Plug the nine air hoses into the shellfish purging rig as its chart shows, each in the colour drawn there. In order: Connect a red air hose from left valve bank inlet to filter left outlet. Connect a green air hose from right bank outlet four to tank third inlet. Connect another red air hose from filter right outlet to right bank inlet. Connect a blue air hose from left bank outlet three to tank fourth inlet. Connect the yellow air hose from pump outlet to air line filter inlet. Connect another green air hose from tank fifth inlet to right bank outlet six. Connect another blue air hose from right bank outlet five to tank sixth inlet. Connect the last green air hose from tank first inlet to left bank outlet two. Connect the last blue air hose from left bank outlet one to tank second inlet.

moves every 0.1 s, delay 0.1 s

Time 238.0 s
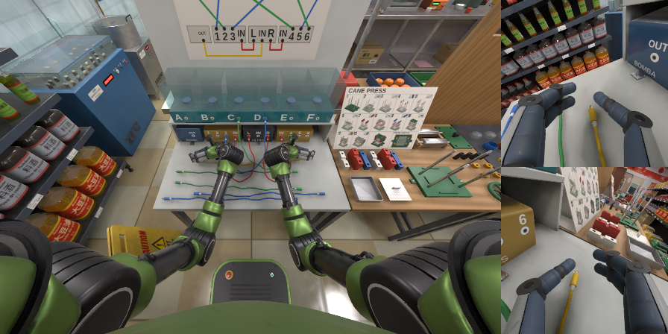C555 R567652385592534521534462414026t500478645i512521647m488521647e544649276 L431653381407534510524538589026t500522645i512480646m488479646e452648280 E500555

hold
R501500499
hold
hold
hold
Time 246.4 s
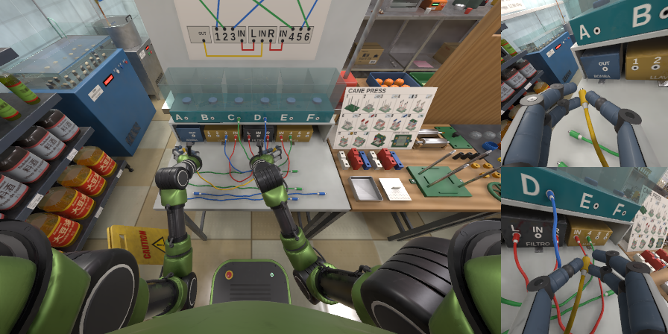C555 R520635374543534583587460471008t500490645i512520646m488510645e547654258 L426636375457534584588539528008t500510645i512481647m488489646e442654249 E500555

R470509532499477501500 L493511529501523500500
R473510534499477501500 L493513529500523500500
R477512535500476501500 L493516528500523500500
R480513537500477500500 L494517528500523501500
R486517540500483500500 L494522529500520500500
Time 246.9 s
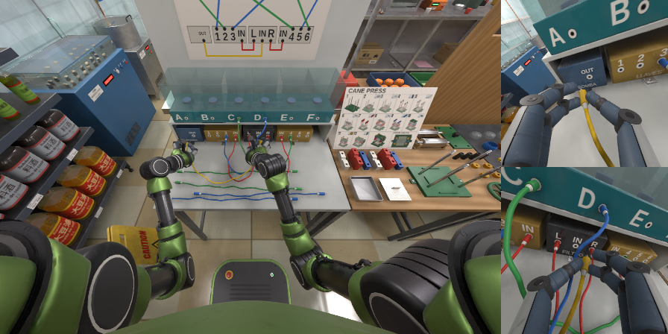C555 R507639389513535593592461502008t500490645i512520646m488510645e545652265 L423642388488534593592539497008t500510645i512481647m488489646e438653261 E500555

R492519541500489500500 L495524530500515500500
R502522533 L496523530500509500500
R510523522 L499518527
R511523512 L500512523
R507520507 L501507519
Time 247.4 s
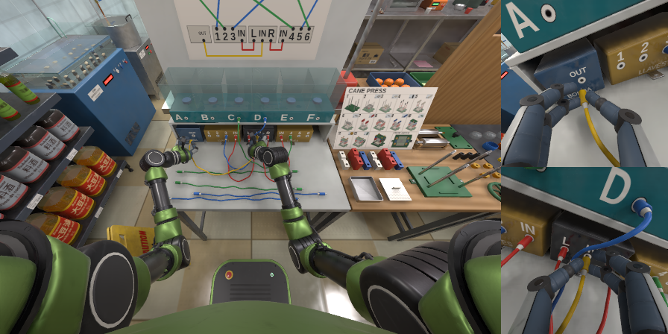C555 R505648403501535594591460514008t500490645i512520646m488511645e544650275 L422651400505534594590540481008t500510645i512481647m488489646e433650273 E500555

R502515503 L501504513
R500508501
hold
hold
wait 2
L500499499
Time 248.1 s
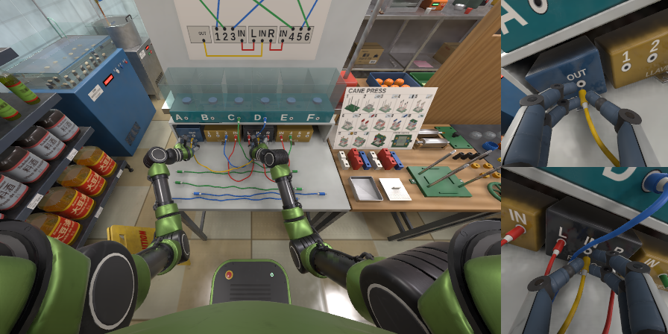C555 R506653405500535594591461514008t500491645i512520646m488511645e545650275 L422653405504534594590540482008t500510645i512481647m488489646e432649277 E500555

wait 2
R500500500500500502500 L500499500500501498500
R501500502499499504500 L500499502499501496500
R501501504499499506500 L499499504499502493500
R502501505499499508500 L499499505499502492500
R502501505499499508500 L500500505499502492500
R502500504499499507500 L500499504499501493500
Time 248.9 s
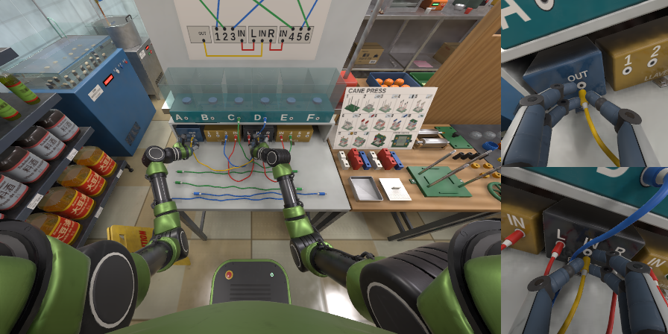C555 R507653406497536593593468516008t500491645i512520646m488511645e545650276 L421653406509535593592532479008t500510645i512481647m488489646e430648279 E500555

R502500505499499509500 L499499504499501491500
R502500505500500510500 L499498505500500490500
R500501505500500498500 L500500505502500502500
R498501504500500481500 L502500504504500519500
R497501504500500468500 L503501503504500532500
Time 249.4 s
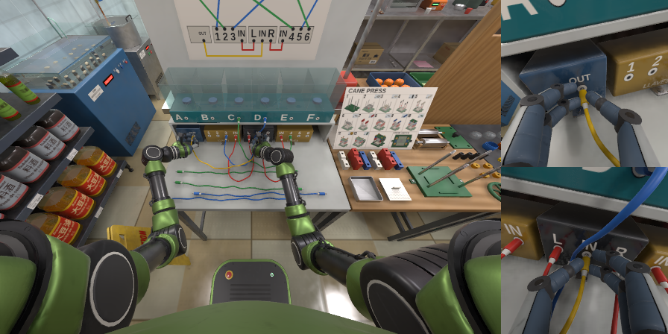C555 R507653408493536593595474517008t500491645i512520646m488511645e546649277 L421653409512534593594526479008t500510645i512481647m488490646e429647282 E500555

R497501505500500467500 L503501504504500533500
R499501505499500486500 L501501504503500514500
R502500504499501510500 L499499504502500490500
R505499504500501529500 L496499504501500472500
R505499504500501532500 L496499504501500468500
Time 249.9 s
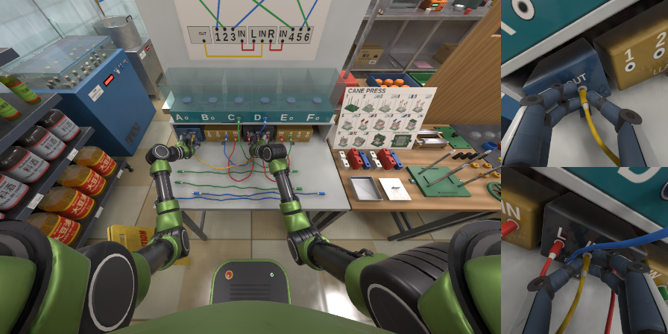C555 R507653410500537593588456517008t500490645i512520646m488511645e543648281 L422653410506531595587545480008t500511645i512481647m488490645e431648281 E500555

R503499504501500513500 L498499504501500487500
R500500504501500490500 L501499504501500510500
R497500504501500472500 L503499504501499528500
R498500505500500469500 L503500503501499531500
R500499504500501487500 L501500503500499513500
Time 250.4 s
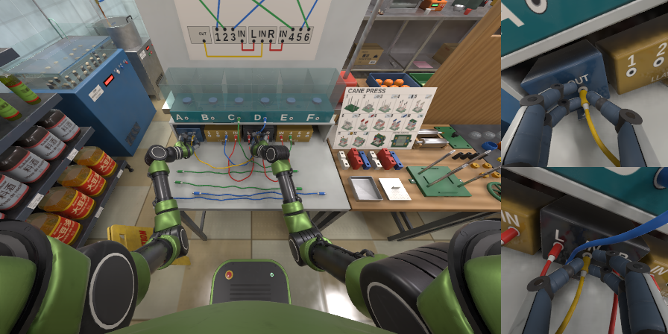C555 R507653410500537593589457517008t500490645i512520646m488510645e544648280 L422653410506531595588544480008t500511645i512481647m488490645e430647282 E500555

R502499504500501507500 L499499503500500493500
R503499502500501515500 L498499502500500485500
R503499500 L499498500
R502499500
R501499500501500501500 L500499500
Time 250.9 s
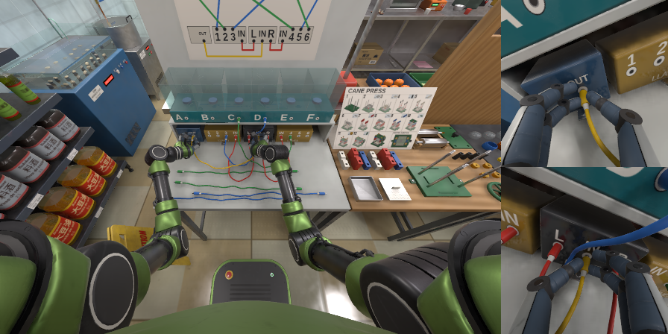C555 R507653409499537593590460517008t500490645i512520646m488510644e544648280 L422653410507530595589541480008t500511645i512481647m488490645e430648281 E500555

hold
hold
hold
Rt500491500i500497500m500507502 L500499500t500494498m500510496
R501499500t500489501m500509503 Lt500499500m500501500
Rt500490501m500510503 L500499499t500501500i500498500m500499500
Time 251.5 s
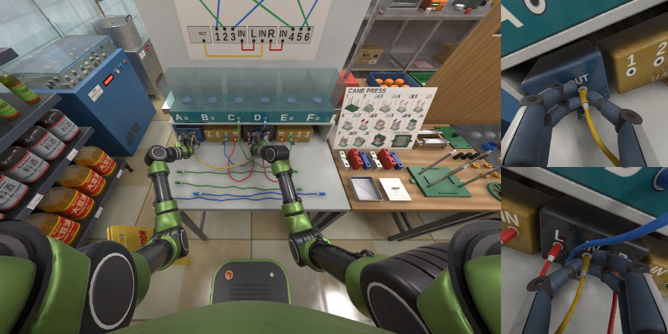C555 R507653409499536593590461517009t500488645i512519646m488511645e544649279 L422653409507530595589540480009t500511645i512481647m488490645e430648280 E500555

R500500498t500492500m500504501 Lt500503500i500497500m500497500
R500501497503500500500t500495500m500499499 L500500498503499500500i500498500
R500502495507501500500m500498499 L500501496505498500500i500501500
R500503492512501500500t500498501 L501502492509496500500i500504500
R500503490516501500500t500499501m500499500 L501502490511495500500t500500499i500504500
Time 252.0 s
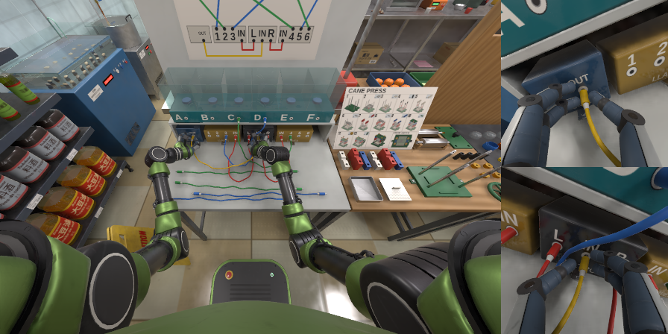C555 R507654409499534594590460515021t500479645i512517646m488517646e545649278 L421653409506528596590541482015t500515646i512479647m488487646e431648279 E500555

R500504490516501500500t500500501 L501503491511495499500
R501503492513501500500t500500501 L501502493509496499500
R501502495508501500500t500500501 L501501496t500503500m500499500
Rt500500501 Li500501500m500498501
hold
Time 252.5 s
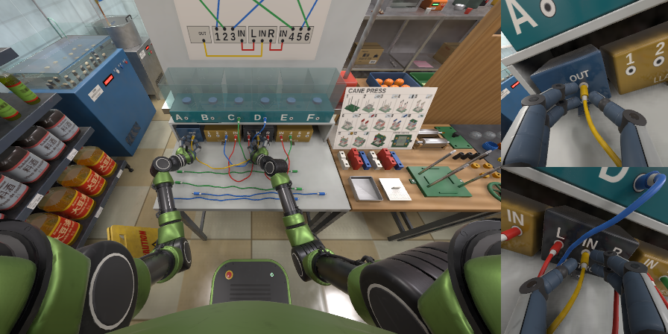C555 R507654406500516599591459506019t500481646i512517646m488517646e546651270 L421654406500515599591542493014t500515645i512483647m488487646e434651271 E500555

Rt500500501 Lm500498501
R500500499t500500499 Lm500498500
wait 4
Rt500498501 Lt500487498i500497500m500516495
hold
hold
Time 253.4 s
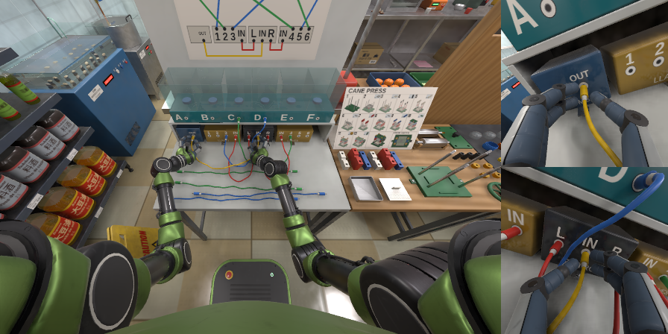C555 R507654406500515599591459506017t500483645i512517646m488517646e546652269 L422654406500515599591542494013t500515645i512483647m488487646e434651271 E500555

Lt500490498m500511496
Lt500486496m500517492
Lm500520490
Lt500487495m500520489
hold
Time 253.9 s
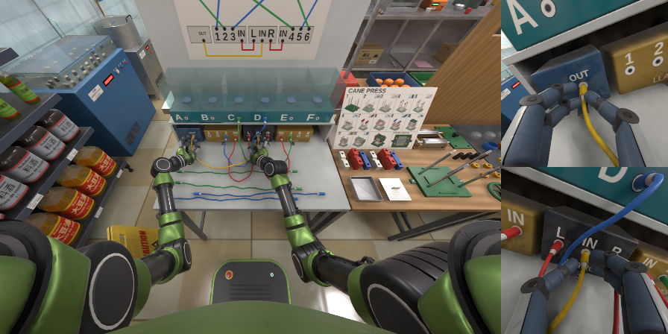C555 R507654406500515599591459506017t500482645i512517646m488517646e546652269 L422654406500515599591542494005t500508646i512480647m488491645e434651271 E500555

hold
Rt500513498i500503500m500484495
hold
hold
Rt500510497m500490496
Rt500513496m500483493
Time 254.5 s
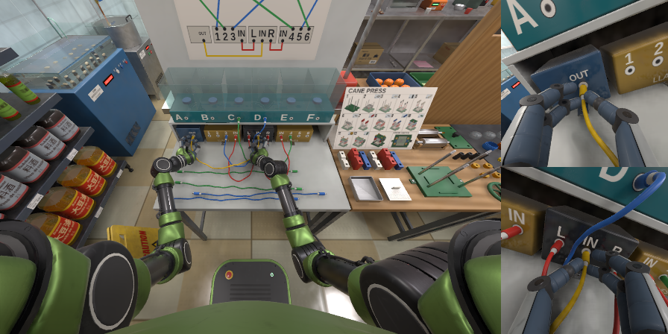C555 R507655406500515599591458506006t500490645i512519646m488508644e546652269 L422654406500515599591542494005t500508646i512480647m488491645e434651271 E500555

Rm500481491
Rm500480489
hold
hold
R499497501496502500500 L501498501497498500500
R498495502492505501500 L502497501495496499500
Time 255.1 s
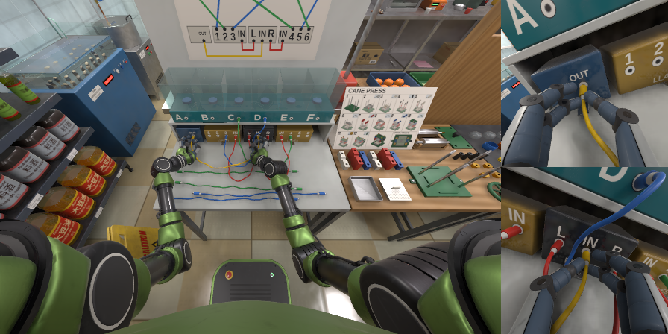C555 R507655405500515599591458506005t500492646i512520646m488509645e546652269 L422654406500515599591542494005t500508646i512480647m488491645e434651271 E500555

R499494503492505506500 L501496503495496494500
R500496506495503509500 L500497505497498491500
R501498509499501504500 L500498508499499496500
R501499514500500495500 L500500513500500505500
R501500520 L500500520500500508500
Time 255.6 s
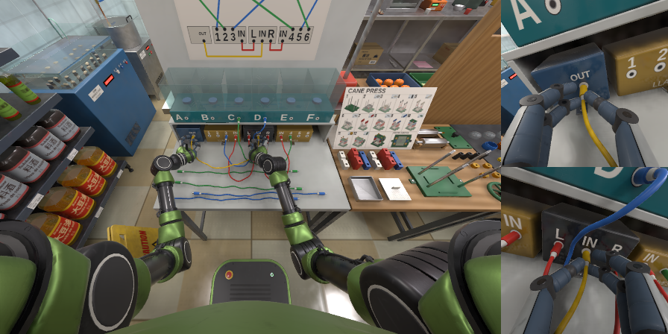C555 R507654406503523597594465505004t500493645i512520646m488508645e545651272 L422654407498520598594535495005t500507646i512480647m488491645e434651273 E500555

R502499525501500495500m500487494 L500501525
R502499525m500480490 L499501523
R502498520m500480489 L498501519
R502497512 L498501512
R502497504m500480489 L498500504
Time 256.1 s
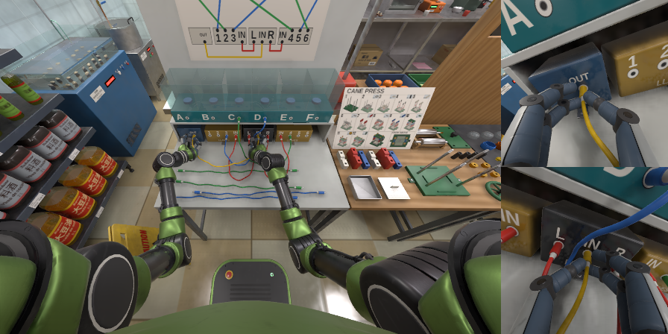C554 R506655411504524597591459506003t500494644i512520646m488508644e544650278 L422654411497521598591541494004t500507645i512480647m488491645e433650278 E500555

R501496498 L499500498
R502496494 L499500494
R502496494 L500500495
L500499496
Rm500488494
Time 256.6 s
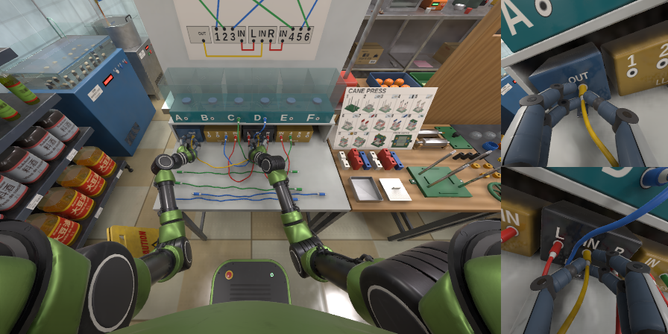C555 R507654406505523597591459505003t500494645i512520646m488508645e545651272 L422654406497520598591541495004t500507645i512480647m488490645e434651272 E500555

Rm500482491
Rm500480489
hold
L500499497
R500497498t500494499i500495500m500503500 L500499497t500505499i500505500m500497501
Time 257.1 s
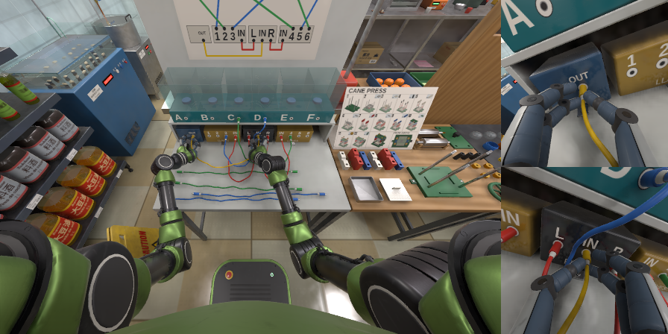C555 R507654406505523597591459505003t500493645i512520646m488507645e545651271 L422654406497520598591541495004t500507646i512480647m488491645e434651271 E500555

R500497500t500481500i500501501m500517502 L500499500t500519499i500499499m500486501
R500498502t500479500m500520502 L500499502t500521499i500498500m500484501
R500499503t500482499i500503500 Lt500513500m500489501
Rt500488499m500503500 Lt500502500m500497500
R500499498m500497500 L500499498t500497501i500499500m500502500
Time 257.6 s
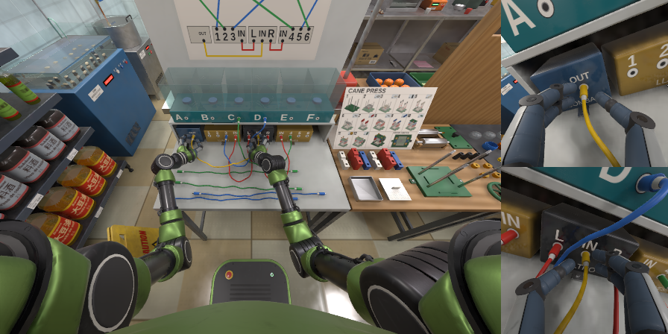C555 R507653407505522597591459505029t500476645i512520647m488524647e545651273 L422654407497520598591541495030t500526645i512480647m488477647e434651273 E500555

R500496492t500495501 L500495494m500502500
R500490483t500498502 L500490486
R499485475500501499500t500499502 L500484478t500499500
R499481464500504500500t500501501 L499479471500498500500
R499479454499506500500t500503501 L498476467500495500500
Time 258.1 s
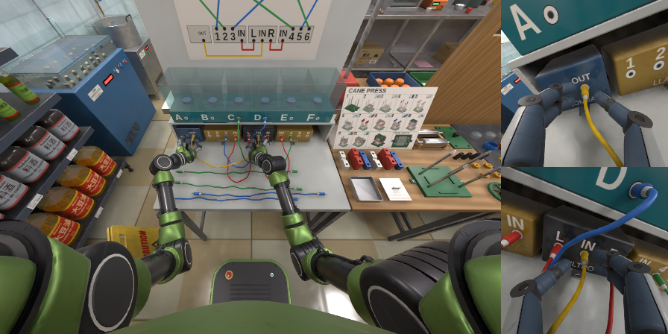C555 R507651403505523597591459505033t500471645i512521647m488521647e546651269 L422651404497520598591541495027t500523646i512479647m488479647e435651270 E500555

R500476444499509501500t500504500 L497478468499489499500
R501475441499512501500t500505500 L497481471499483499500
R505478450499517502500t500504500 L498485474499478498500
R510484465499521503500 L498487475499476498500
R516490480498524503500 L497489476499476498500
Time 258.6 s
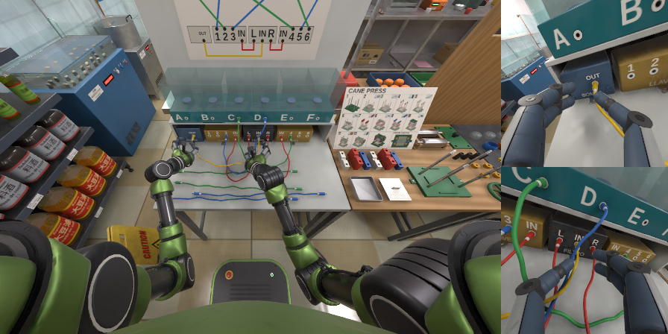C555 R507642382518524595591460493027t500477646i512521647m488521647e549654256 L420643392480522596591540510027t500523646i512479647m488479647e439653259 E500555

R520494489498524503500 L496491477499476498500
R524497493498525502500 L496493477499476498500
R528500493498525502500 L496495477499476498500
R531502491498525503500 L496496478499476498500
R533503490498525503500 L495498479499476498500
